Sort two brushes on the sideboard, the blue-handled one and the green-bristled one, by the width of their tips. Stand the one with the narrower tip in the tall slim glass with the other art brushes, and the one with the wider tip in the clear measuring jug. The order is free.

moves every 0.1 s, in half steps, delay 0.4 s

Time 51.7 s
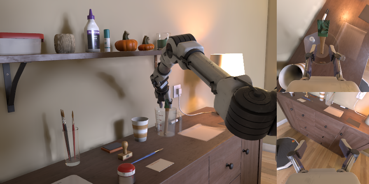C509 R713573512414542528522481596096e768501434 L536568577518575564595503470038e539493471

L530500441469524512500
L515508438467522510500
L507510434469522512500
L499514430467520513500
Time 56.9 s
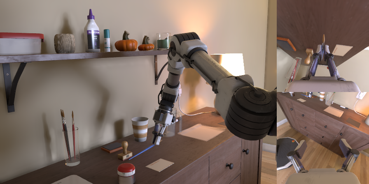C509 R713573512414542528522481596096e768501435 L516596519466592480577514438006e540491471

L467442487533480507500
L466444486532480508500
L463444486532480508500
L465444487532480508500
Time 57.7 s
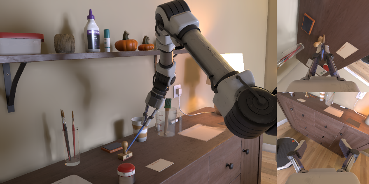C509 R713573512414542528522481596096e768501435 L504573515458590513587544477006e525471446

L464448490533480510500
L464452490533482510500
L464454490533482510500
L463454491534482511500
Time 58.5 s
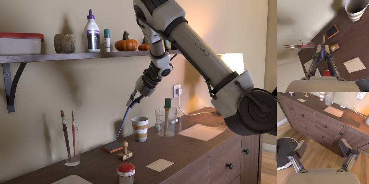C509 R713573512414542528522481596096e768501435 L490551511441570540581554524006e509468424

L462466494533482513500
L461466495533482513500
L461468495533482513500
L457470493534480511500
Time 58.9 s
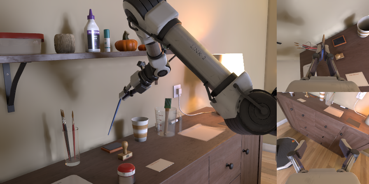C509 R713573512414542528522481596096e768501435 L481542509429552547571551550006e503471419

L453474491534478511500
L448478492531478511500
L441482490530476509500
L436486487529476508500
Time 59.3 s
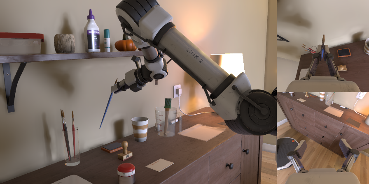C509 R713573512414542528522481596096e768501435 L473535509419535548559542569006e499475418

L432494482525476506500
L434498481520478502500
L445504482513482500500
L460506485509488498500
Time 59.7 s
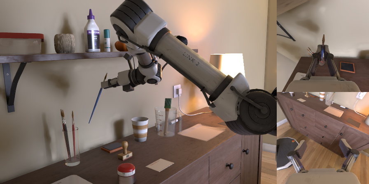C509 R713573512414542528522481596096e768501435 L461532507410520539544528586006e495480420

L480502490504492499500
hold
hold
hold
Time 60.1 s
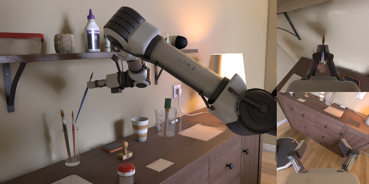C509 R713573512414542528522481596096e768501435 L449532504406515529532518593006e491485420

hold
L493518498500500497500
L486538498501500494500
L478556497498500491500
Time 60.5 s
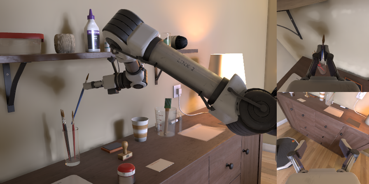C509 R713573512414542528522481596096e768501435 L448532504405515528530517594006e491485420

L473566498496498488500
L472572497497498487500
L472572497497498487500
L473568495496498488500
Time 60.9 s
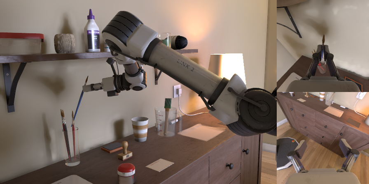C509 R713573512414542528522481596096e768501435 L446538504406518528531517594006e490489422

L475564497497498490500
L480554498498500491500
L483544498498500491500
L488532497
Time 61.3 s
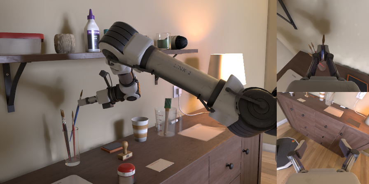C509 R713573512414542528522481596096e768501435 L439555504407527525530517594006e487495425

L492524496499500496500
L495516497
L496510498499500498500
hold
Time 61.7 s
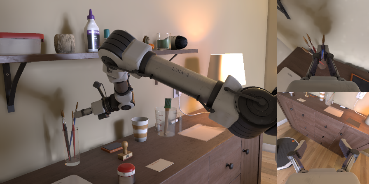C509 R713573512414542528522481596096e768501435 L435565504409533524531516594006e487499428

hold
hold
hold
hold
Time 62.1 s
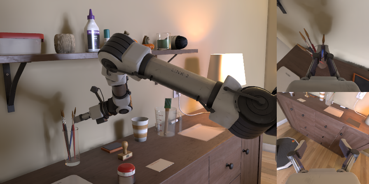C509 R713573512414542528522481596096e768501435 L434568504409534524531516594006e487500429

L500498497500500500513
hold
hold
hold
hold
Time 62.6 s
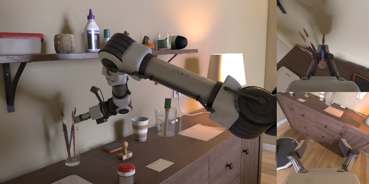C509 R713573512414542528522481596096e768501435 L434568504409534524531516594009e487500429

hold
hold
hold
hold
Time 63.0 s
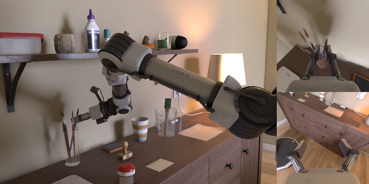C509 R713573512414542528522481596096e768501435 L434568504409534524531517594019e487500429

L517490492
L534482488
L553472484
L567466478500500500503
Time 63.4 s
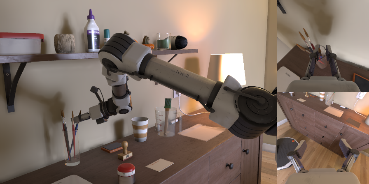C509 R713573512414542528522481596096e768501435 L434568504409534524531517594019e487500429

L582468469
L589476458500498500537
L583484453
L569492456500498500540
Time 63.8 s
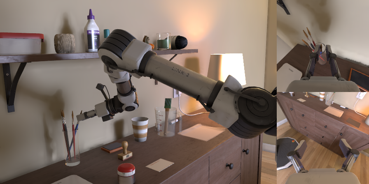C509 R713573512414542528522481596096e768501435 L445563502409534524531516594022e487496426

L550496463500500500539
L536498472
L518500484
hold
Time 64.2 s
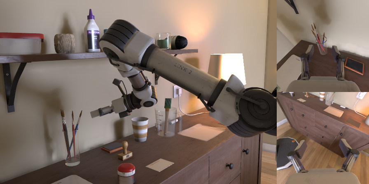C509 R713573512414542528522481596096e768501435 L463559492409534524531516594077e489491423

L499500496
hold
hold
L500498497
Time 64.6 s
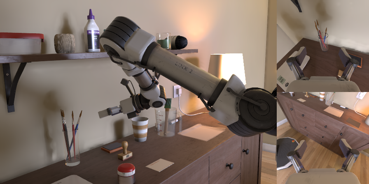C509 R713573512414542528522481596096e768501435 L466559490409534524531516594096e489490422

hold
hold
hold
hold
hold
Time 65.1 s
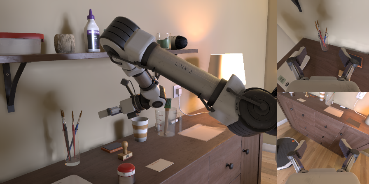C509 R713573512414542528522481596096e768501435 L466559490409534524531516594096e489490422

hold
hold
hold
hold
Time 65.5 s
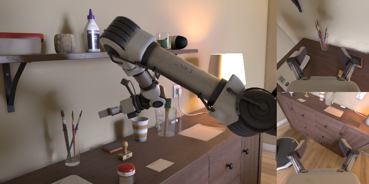C509 R713573512414542528522481596096e768501435 L466559490409534524531516594096e489490422

hold
hold
hold
hold
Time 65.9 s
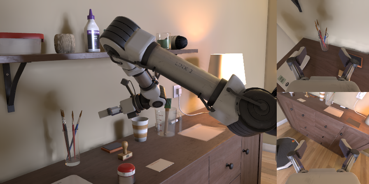C509 R713573512414542528522481596096e768501435 L466559490409534524531516594096e489490422

done
